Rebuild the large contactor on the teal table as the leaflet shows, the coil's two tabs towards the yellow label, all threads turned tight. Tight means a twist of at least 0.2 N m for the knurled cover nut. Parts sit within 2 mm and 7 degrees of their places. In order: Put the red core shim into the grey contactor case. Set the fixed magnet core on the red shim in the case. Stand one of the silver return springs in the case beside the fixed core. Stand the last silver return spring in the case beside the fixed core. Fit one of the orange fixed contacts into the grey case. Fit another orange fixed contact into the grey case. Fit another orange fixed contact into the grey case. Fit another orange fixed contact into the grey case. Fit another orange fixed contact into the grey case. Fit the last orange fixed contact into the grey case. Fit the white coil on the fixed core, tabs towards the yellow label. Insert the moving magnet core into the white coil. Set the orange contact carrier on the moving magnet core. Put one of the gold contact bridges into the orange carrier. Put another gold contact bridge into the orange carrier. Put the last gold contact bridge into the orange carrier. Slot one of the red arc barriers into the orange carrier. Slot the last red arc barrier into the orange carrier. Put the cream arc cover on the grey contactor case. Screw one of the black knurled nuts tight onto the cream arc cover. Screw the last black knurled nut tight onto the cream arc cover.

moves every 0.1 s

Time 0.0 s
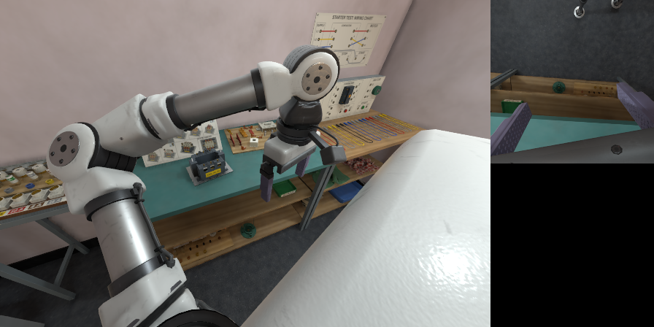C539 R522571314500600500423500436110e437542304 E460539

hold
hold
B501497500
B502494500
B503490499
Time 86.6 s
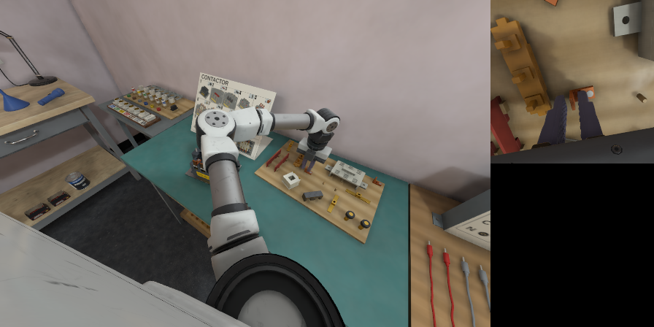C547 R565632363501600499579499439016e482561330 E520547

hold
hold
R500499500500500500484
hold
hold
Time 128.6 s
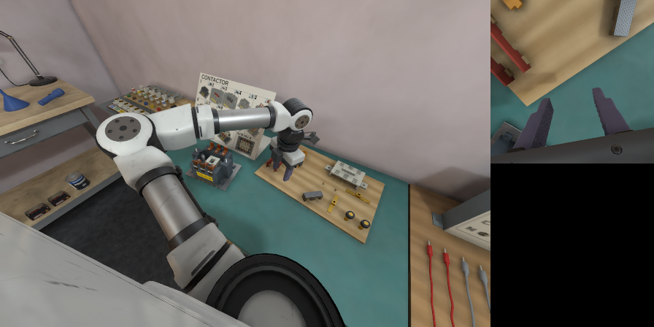C547 R534613341500600500545500410052e447551309 E520547

R550510482500513500500
R548511482500513500500
R543512484500513499500
R538513486500512499500
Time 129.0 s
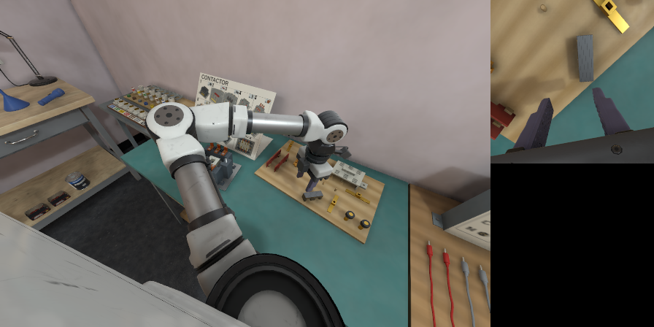C547 R554618333500600501527500404052e463552320 E520547

R530515489500510500500
R523515491500508500500
R514515495500506500500
R507513497500504499500
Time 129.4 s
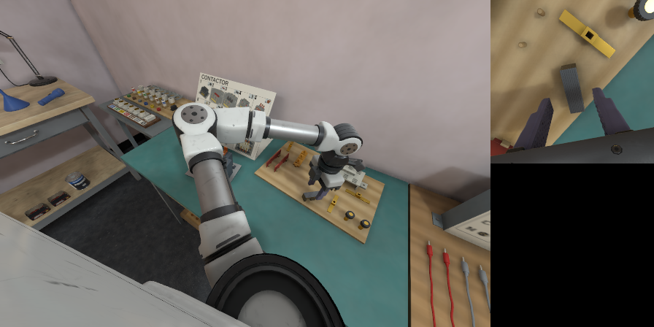C547 R562625330500600500516501401052e473555326 E520547

R502508499
hold
hold
hold
R500503500500501500482
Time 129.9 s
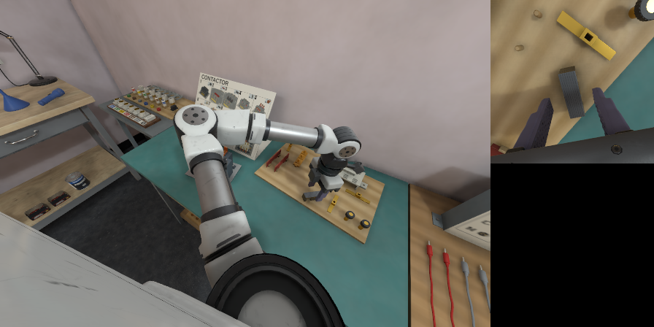C547 R563626330500600501515500401052e473556326 E520547

R500507500499501501500
R500510500
R499510500
R499508500
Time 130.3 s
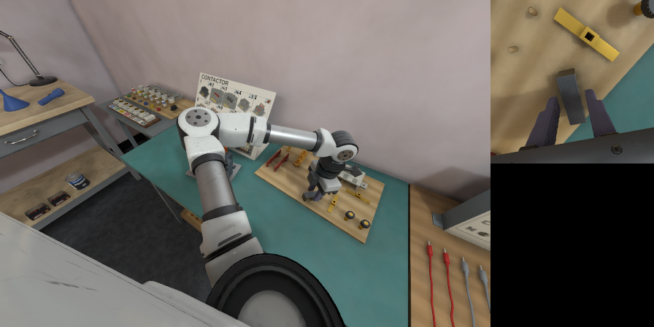C547 R562630330499600500514500401034e473558327 E520547

R500505500
R500503500
hold
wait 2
R500500500500500500479
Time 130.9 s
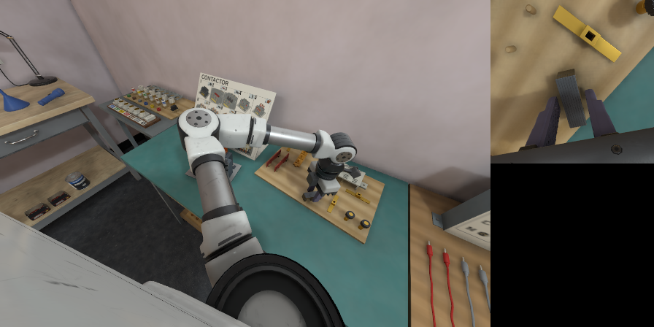C547 R562631330500600500514500401034e473558327 E520547

hold
hold
hold
hold
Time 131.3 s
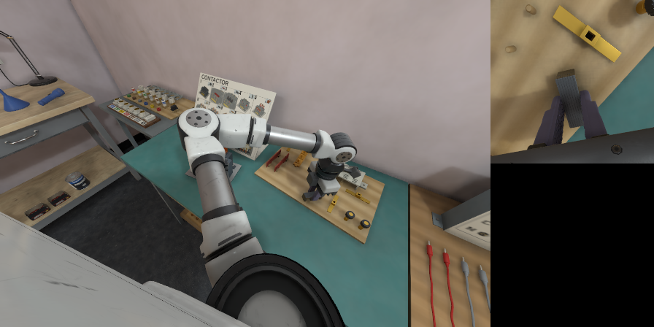C547 R562631330500600500514500401022e473558327 E520547

hold
R500495500
R501486501
R500476501
R498469501500501500500
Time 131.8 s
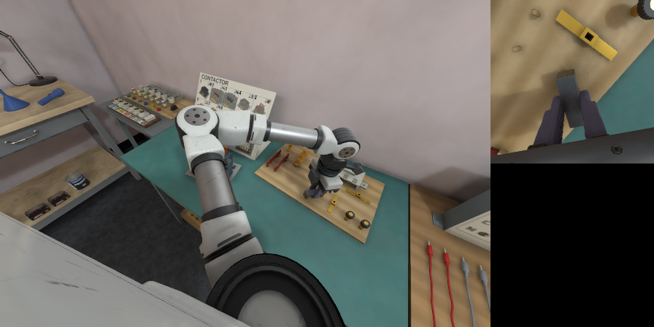C547 R562626330500600500514500401022e473556326 E520547

R491469503500503500500
R480473508500505500500
R467478512500507500500
R456482516500508500500
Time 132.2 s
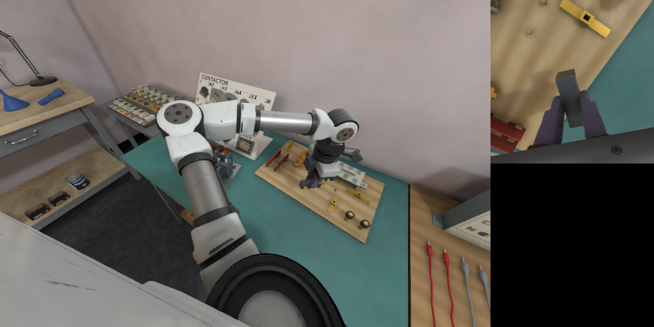C547 R554614333500600500507500400022e465552321 E520547

R450485519500508500500e458507476
R448488520500508500500e459509474
R448490520500508500500
R447491519500508500500
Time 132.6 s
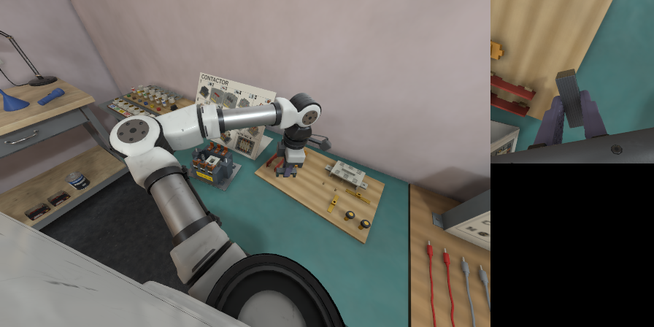C547 R533609341501600500495500400022e448554310 E520547

R447492519500508500500
R447493520500508501500
R447494520501508501500
R447494520501508501500
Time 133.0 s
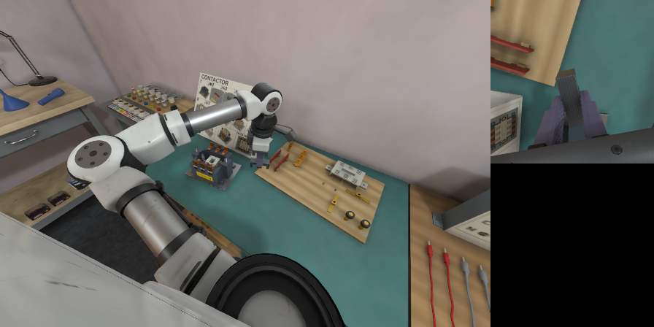C547 R510606350500600500483500401022e436558299 E520547

R447495520500508500500
R447496520500508500500
R448497520500508500500
R448498519500509501500
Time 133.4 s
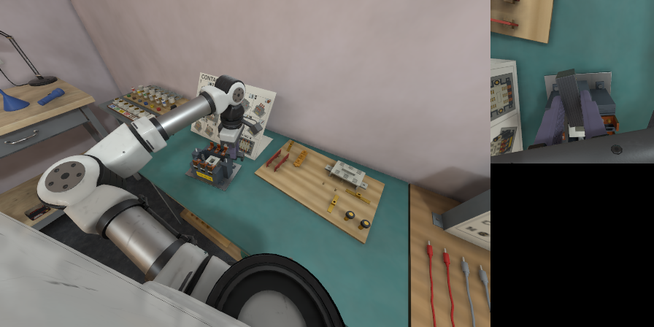C547 R487604358501600500472501404022e429561290 E520547

R452499517500508501500
R459501515501507501500
R468503512501506500500
R477507509500506500500
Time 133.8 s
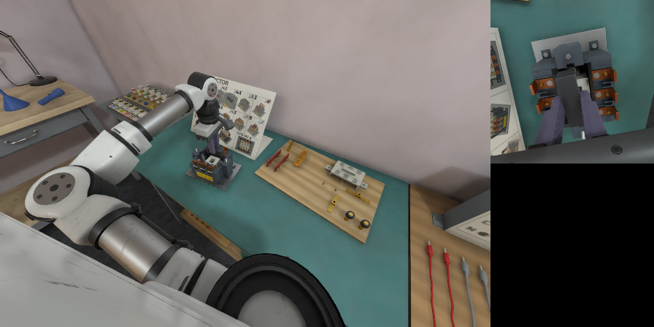C547 R470605365501600501461501408022e426563287 E520547

R486513506500505501500
R494520502
R499522500
R501519500
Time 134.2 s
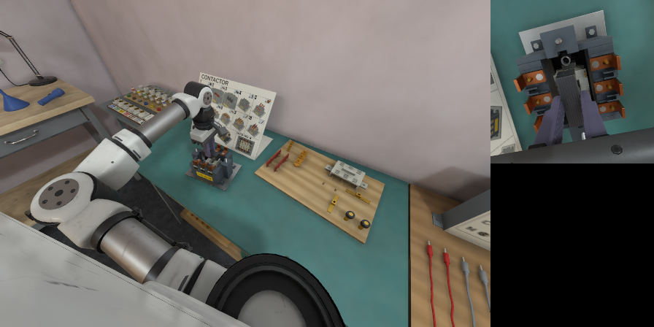C547 R466612366500600501457501410022e426567286 E520547

R500512500
hold
hold
hold
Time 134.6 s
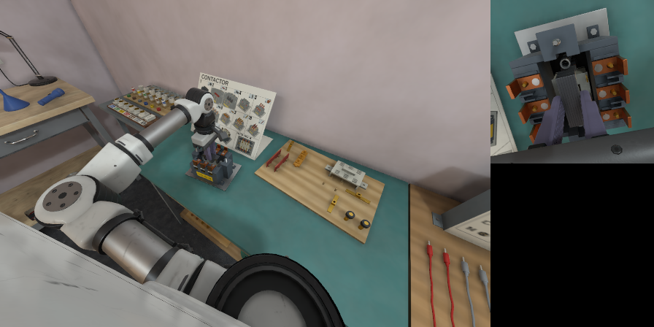C547 R466616366500600501458501409022e425569286 E520547

R500500500500500499500
R499501499
R499502499499500499500
hold
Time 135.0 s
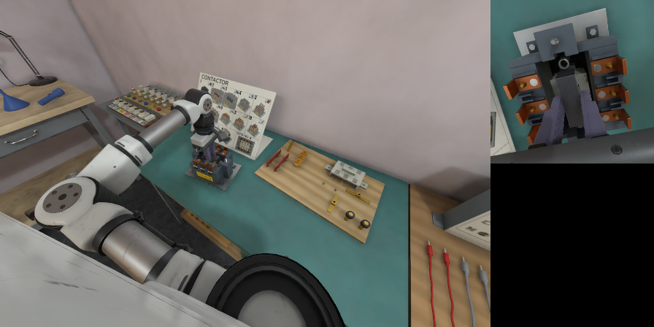C547 R466617366501600500458500409022e425569286 E520547

R500501500
R500501500
R500502500
R500503500
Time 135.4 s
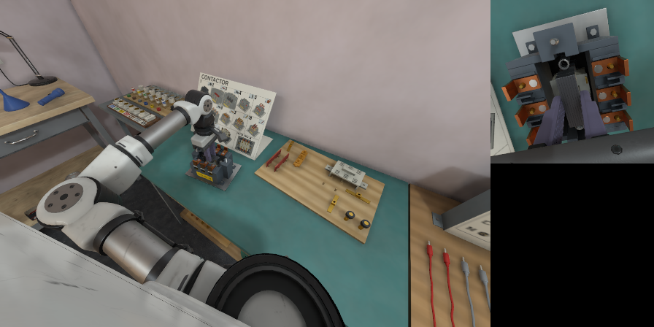C547 R466617366501600500458500409022e425570286 E520547

R500504500
R500504500
R500504500
R500503500
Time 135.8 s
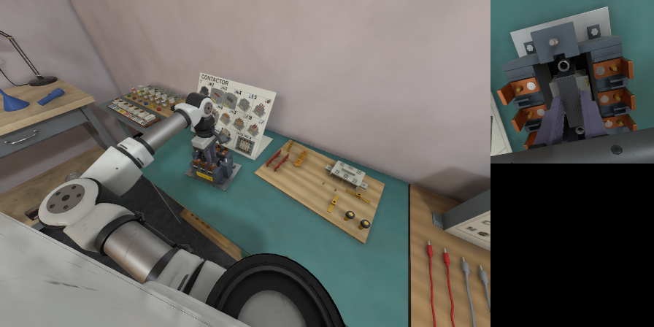C547 R466619366501600500458500409022e425571286 E520547

R500503500
R500503500
hold
R500499500
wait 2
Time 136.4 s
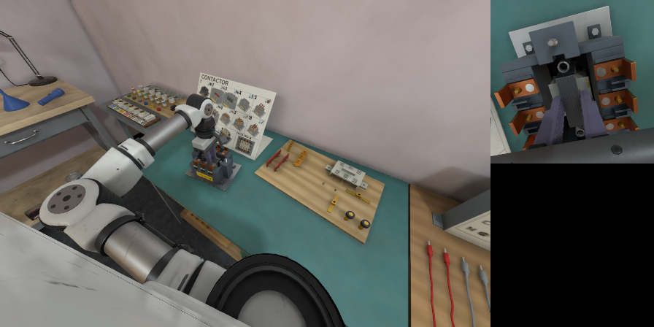C547 R466620366501600500458500409022e425571286 E520547

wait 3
R500500500500500500510
R500500500500500500507
hold
hold
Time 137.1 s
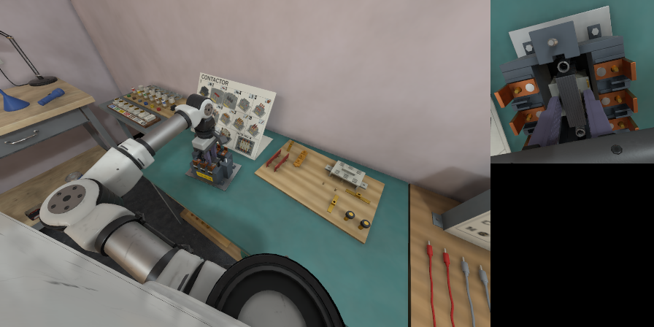C547 R466620366501600500458500409029e425571286 E520547

hold
R500493499
R500484500
R500477500500499500500
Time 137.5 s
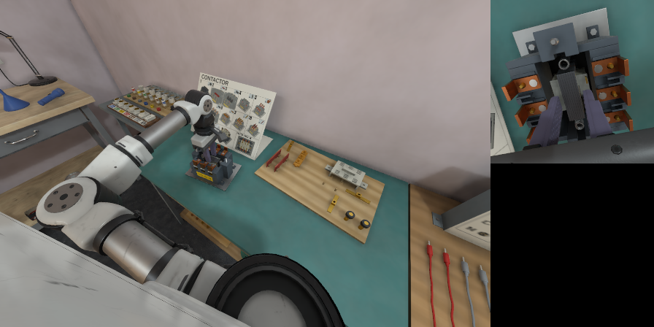C547 R466616366501600500458500409029e425570286 E520547

R501475500500498500500
R508479501500494500500
R518486502500489500500
R531493505500485500500
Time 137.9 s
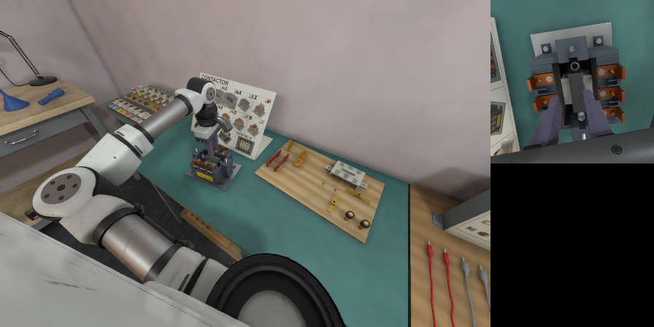C547 R471608367501600500469500405029e427565288 E520547

R542497506500482500500
R552499507500479500500
R559501508500477500500
R563503509500476500500
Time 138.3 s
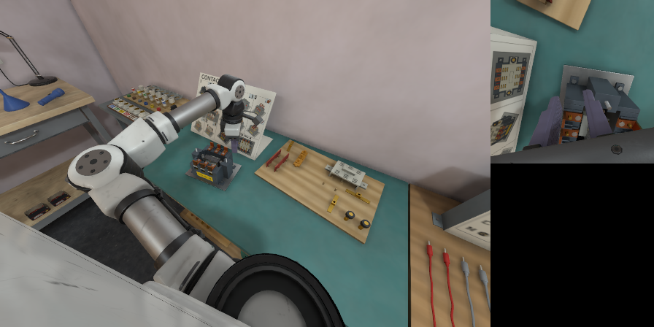C547 R494608370501600500499500400029e435562299 E520547

R565504509500476500500
R565504509500476500500
R565506509500477500500
R564507509500477500500
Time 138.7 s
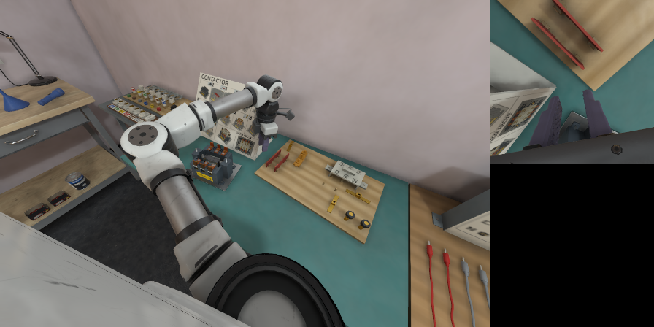C547 R521610374500600499533499406029e450559314 E520547

R564508509500476500500
R562509509501477500500
R559510508501478500500
R553511507501479500500
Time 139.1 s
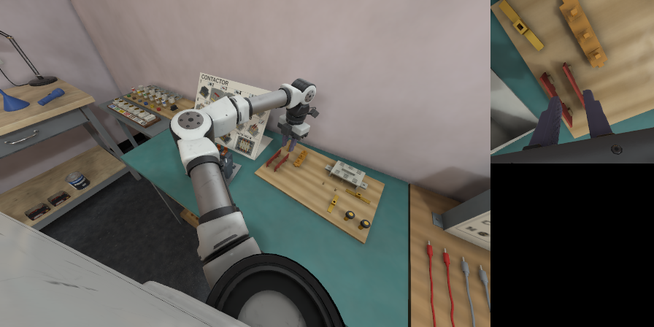C547 R547614377500600499562500422029e470558326 E520547

R546512506501481499500
R536514505500484499500
R528515504500487500500
R518514503501490500500
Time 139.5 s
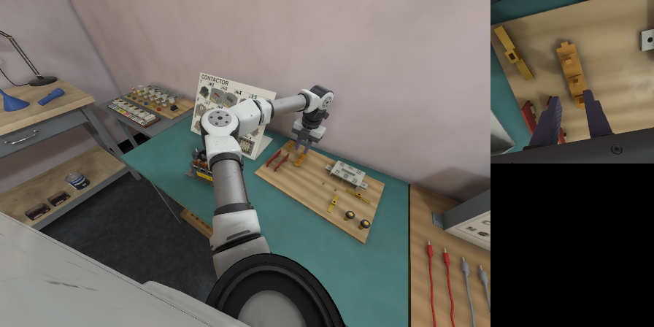C547 R562620379500600499578500438029e484561331 E520547

R510513502501493500500
R503509500500496500500
R501504500
hold
hold
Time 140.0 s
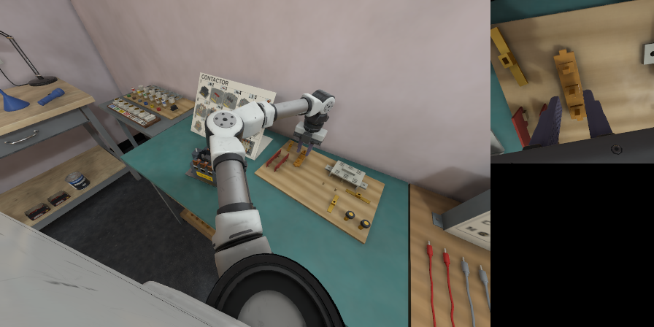C547 R564623379500600499581500442029e487563332 E520547

R500500500500500499511
hold
hold
hold
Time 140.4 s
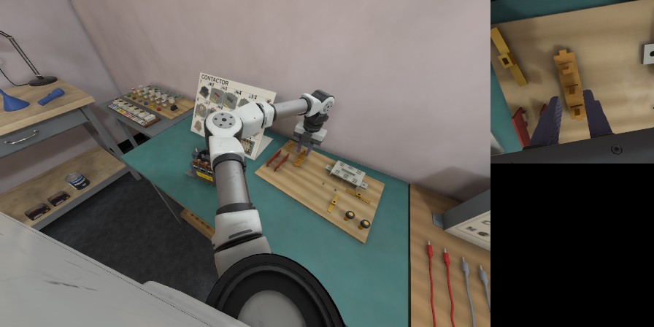C547 R564623379501600499581499442029e486563332 E520547

hold
hold
hold
R500503500
R500508500
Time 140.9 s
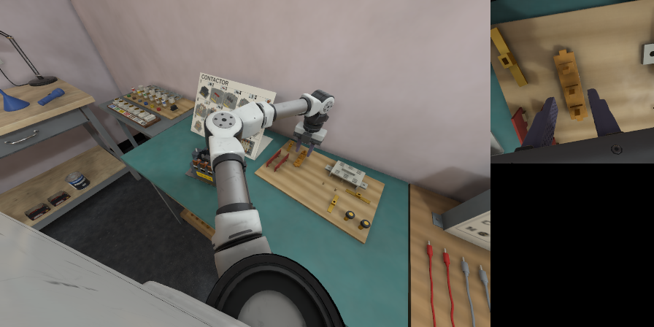C547 R564624379501600499581499442040e486563332 E520547

R500513500500499500500
R500516500
R500516500
R500514500
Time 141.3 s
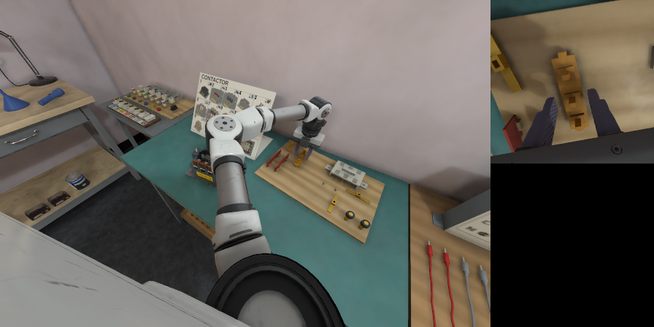C547 R564630379501600499582499443040e486566332 E520547

R500511500
R500508500
R500504500
hold
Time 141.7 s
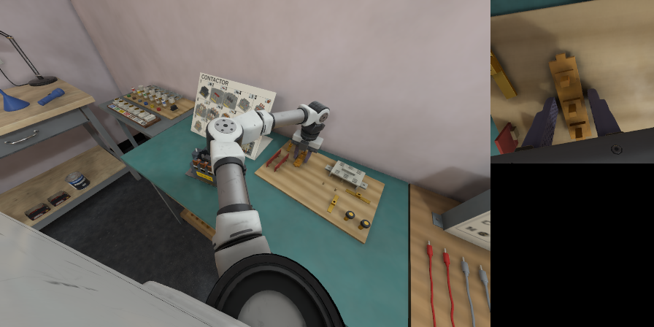C547 R564633379501600499582499443040e486568333 E520547

hold
R500500500500500499479
hold
hold
hold
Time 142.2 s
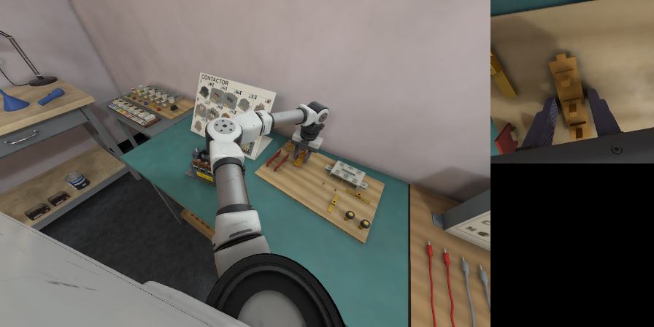C547 R564633379502600499582498443040e486568333 E520547

hold
hold
R500498500
R500489500
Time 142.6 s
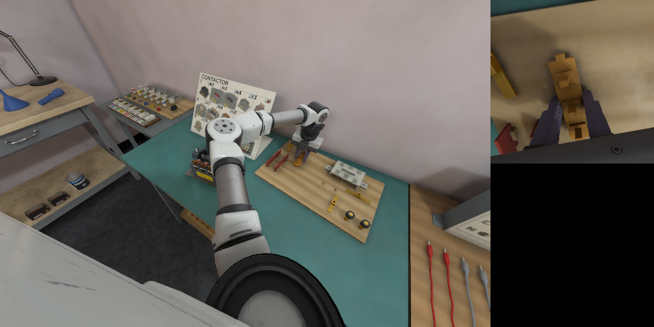C547 R564633379502600499582498443028e486568333 E520547

R500480500500501500500
R498473500500503501500
R494472499500505501500
R484474498500510500500
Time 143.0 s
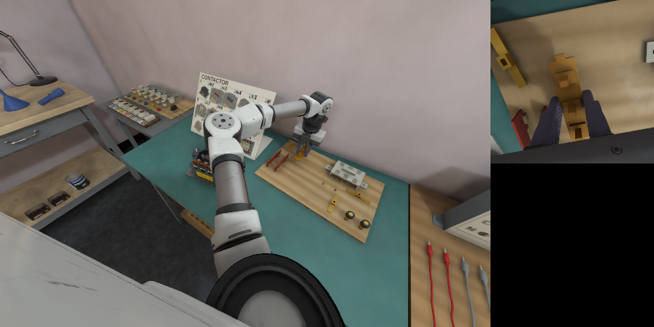C547 R563623379501600499580499439028e485563332 E520547

R472478496500514500500
R461482495500517500500
R456484494500518500500
R453487493500518500500
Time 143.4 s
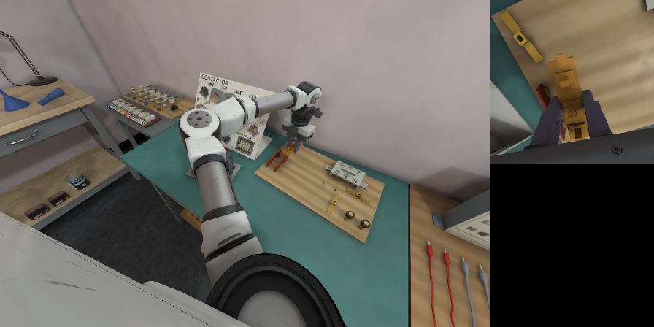C547 R548615377501600500563499422028e472559327 E520547

R451489493499519500500
R449490493499519501500
R449491493500518501500
R449492493500518500500
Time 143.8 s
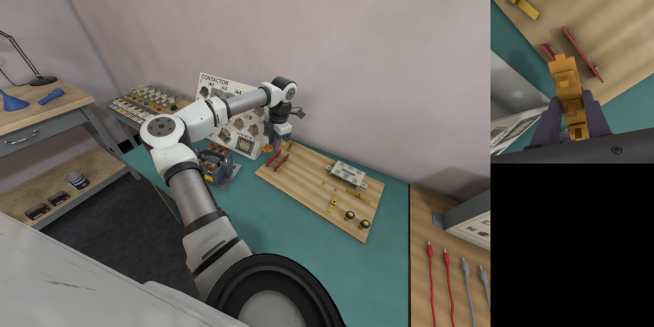C547 R529611375501600500542500409028e456557318 E520547

R448493493500519500500e466506475
R448494492500519500500
R449496493500519501500
R449496493499519501500
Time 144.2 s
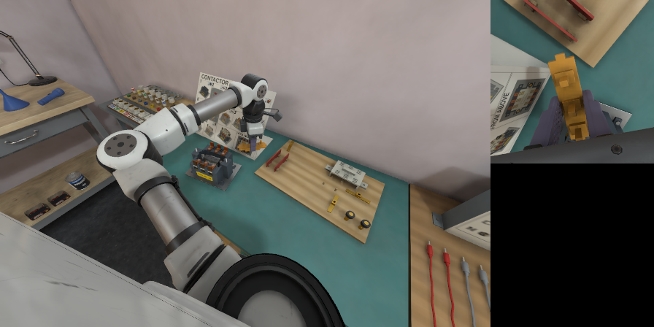C547 R504608371501600501513500401028e441560306 E520547

R449497493499518501500
R450497493500518500500
R452498493500519500500
R455500494500518501500
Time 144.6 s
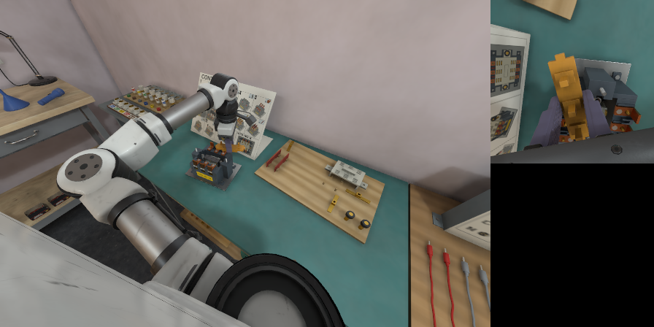C547 R485607369501600500489500401028e432562295 E520547

R459501495500517501500
R466502495500515500500
R474505496500513500500
R484510498500510501500
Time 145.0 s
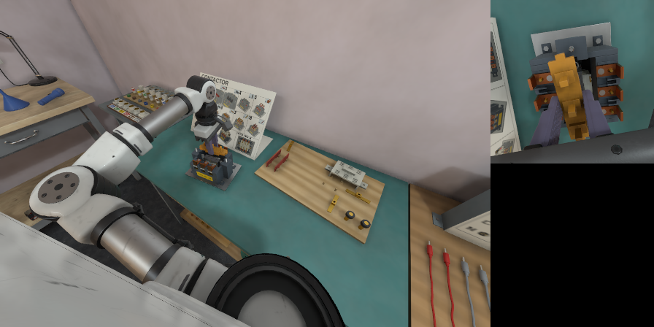C547 R468608366501600500464501407028e427564287 E520547

R492513499500507501500
R497514500
R499513500
hold
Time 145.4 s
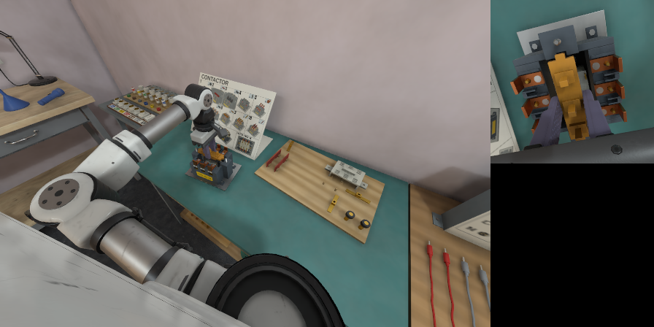C547 R466614366500600500458500409028e426567286 E520547

R500502500
hold
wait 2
R500501500500500499500
R500503500
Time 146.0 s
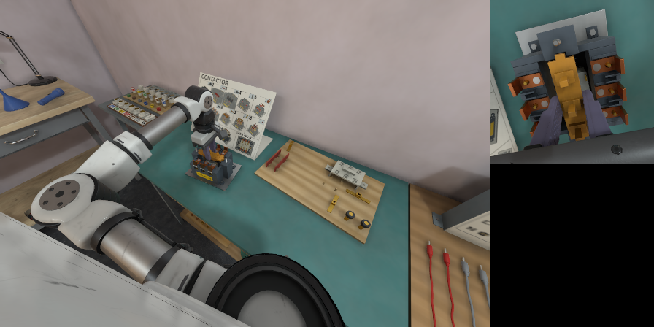C547 R466614366501600500458501409028e425568286 E520547

R499503500
R500502500
R500502500
R500502500
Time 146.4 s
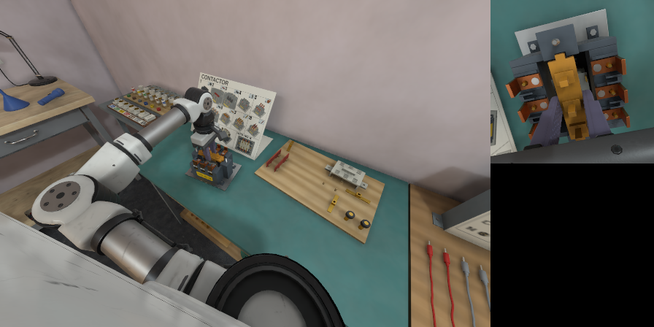C547 R466615366501600500458501409028e425568286 E520547

R500503500
R500504500
R500505500
R500505500
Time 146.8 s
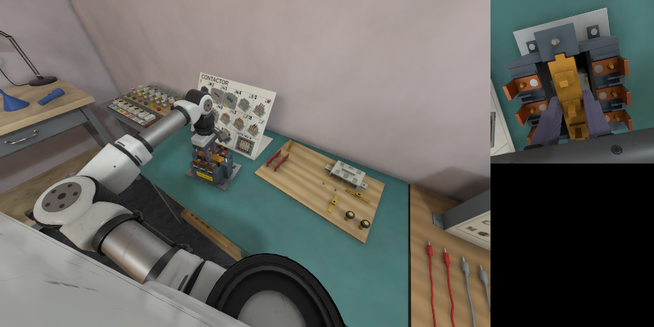C547 R466617366501600500458501409028e425569286 E520547

R500504500
hold
R500501500
hold
hold
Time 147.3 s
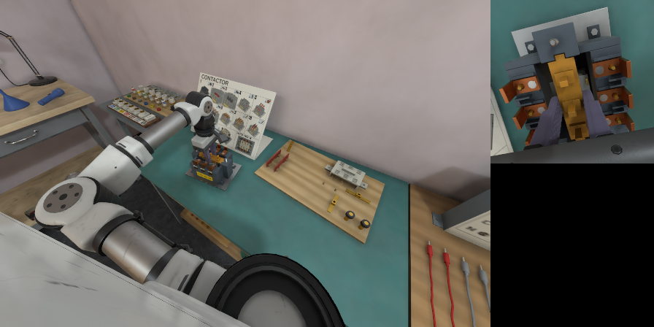C547 R466618366501600500458501409028e425570286 E520547

R500501500500501500510
R500501500500501500505
hold
hold
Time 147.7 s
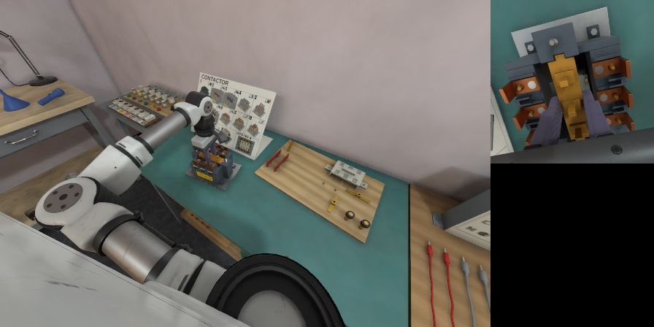C547 R466618366501600500457501410033e425570286 E520547

hold
hold
R500496500
R500488500
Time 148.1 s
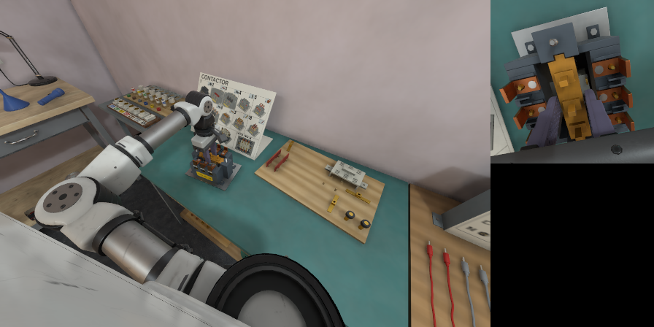C547 R466617366501600500457501410033e425570286 E520547

R501481500
R502477500
R505479503
R515486506
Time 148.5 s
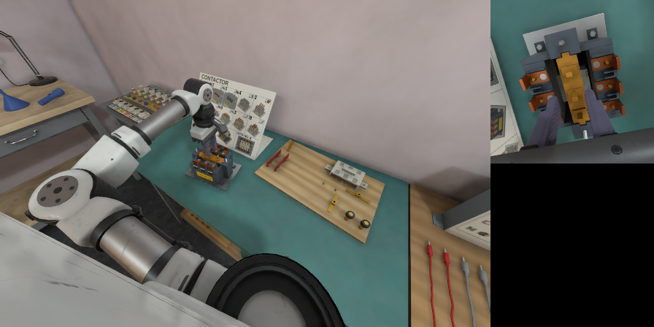C547 R467609367501600500457501410033e426565287 E520547

R527494510
R539499513
R547502513
R552504512500501500500
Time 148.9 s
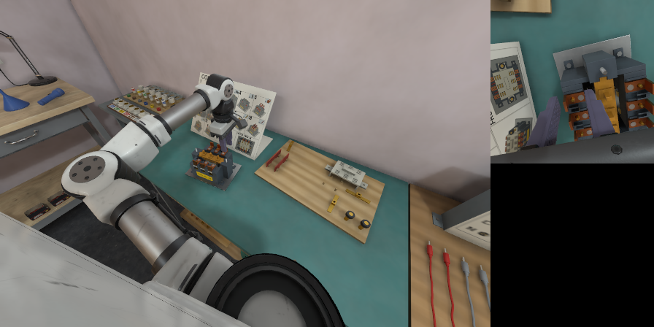C547 R485608372501600500457500410033e432563297 E520547

R553505510
R554506509500501500500
R555506508
R555506507
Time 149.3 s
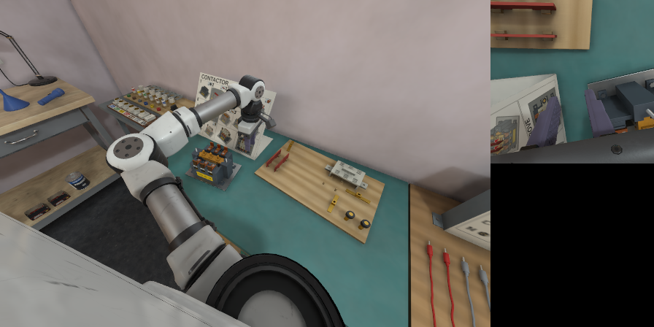C547 R508611376501600500456500410033e444563309 E520547

R554507507500501500500
R553508508
R553508511
R552509516
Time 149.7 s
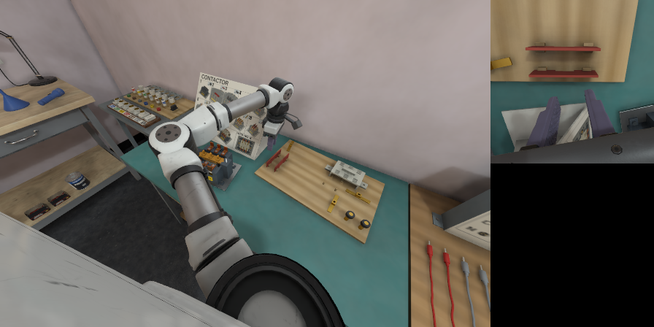C547 R531614379500600499455499411033e459564321 E520547

R549511521501501500500
R545512528
R539513533
R532514535500501500500
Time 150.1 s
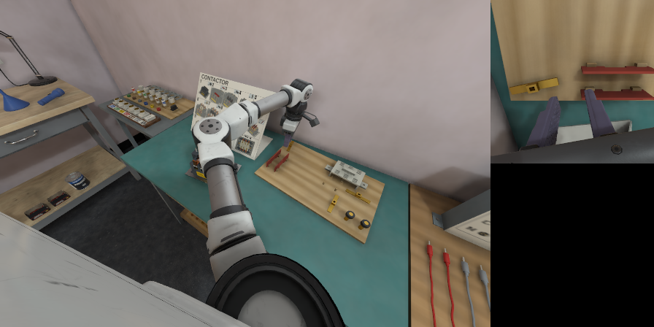C547 R549619391500600499454499411033e479566331 E520547

R525515533
R518515528
R512515522
R506514514
